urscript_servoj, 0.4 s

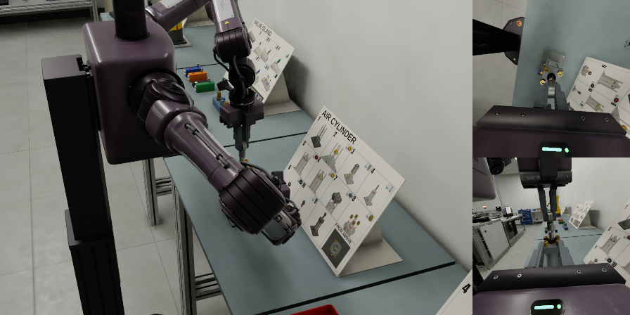R joints 66 74 -121 116 13 50 46, 321 -92 184, 1 100 0, 100 -1 0, 27. L joints 116 13 -105 123 -69 17 122, 320 -3 231, 0 0 -100, 98 21 0, 12. Torso joints 826. Base. Camera -108 -1211 966, 28 81 -52, 95 -32 0
servoj([1.1557, 1.2970, -2.1113, 2.0179, 0.2237, 0.8698, 0.8006]) # right
rq_move(193) # right
servoj([2.0311, 0.2304, -1.8246, 2.1429, -1.2018, 0.2931, 2.1230]) # left
rq_move(228) # left
set_torso([0.826])
set_base([0.000, 0.000, 0.0000])

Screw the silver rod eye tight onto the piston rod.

servoj([1.1177, 1.2019, -2.0779, 2.0350, 0.2493, 0.7597, 0.8094]) # right
servoj([2.0287, 0.2315, -1.8278, 2.1443, -1.1997, 0.2896, 2.1220]) # left
rq_move(254) # left
set_base([0.000, 0.000, -0.0002])
